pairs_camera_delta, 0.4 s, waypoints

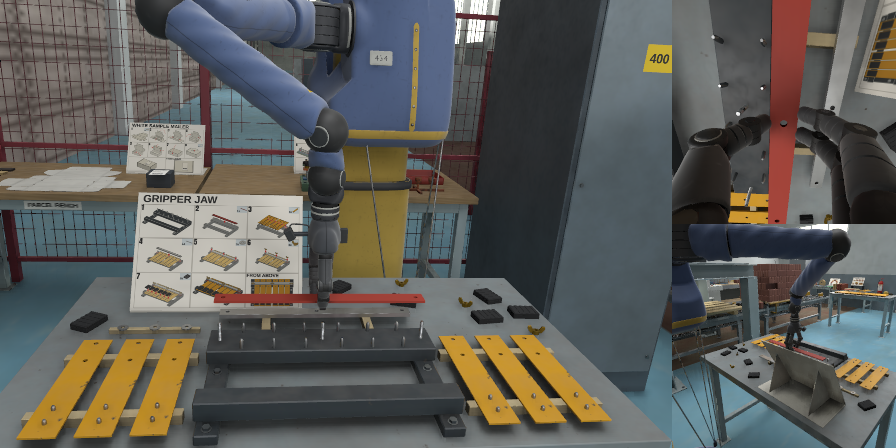R -31 155 1139, -4 95 30, -10 -30 95, 31, tips 0 -28 176, 15 26 177, -15 26 178. Base. Camera 607, 5 -95 -30

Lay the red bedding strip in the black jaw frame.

position x=+6 y=+19 z=-60 rotation rx=+0.9 ry=+0.0 rz=+0.0 grip=-15 thumb thumb_x=+0 thumb_y=+10 thumb_z=-3 index index_x=+0 index_y=-8 index_z=-2 middle middle_x=+0 middle_y=-8 middle_z=-2 | base forward=+0 left=+0 turn_left=+0.0
